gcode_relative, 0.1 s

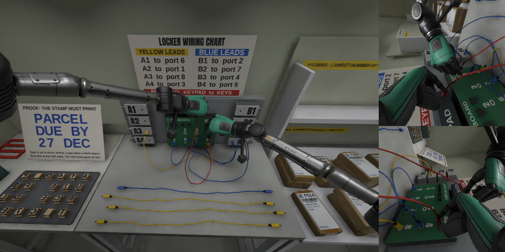R 630 -95 174, 75 20 -63, 3 94 34, 2, tips 14 34 124, 16 57 126, 7 44 68, -10 41 61, -22 40 55. L 631 -30 257, 75 1 -66, -2 100 0, 2, tips 14 -35 124, 16 -59 125, 7 -44 68, -10 -41 61, -22 -40 55. Base. Head 0 36. Camera 111 0 609, 78 0 -63, 0 -100 0

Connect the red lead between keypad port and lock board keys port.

T1 G91 G1 X1.7 Y0.3 Z0.0 A0.0 B0.0 C0.0 S0.0
T2 G91 G1 X1.7 Y0.0 Z-0.1 A0.0 B0.0 C0.0 S0.1
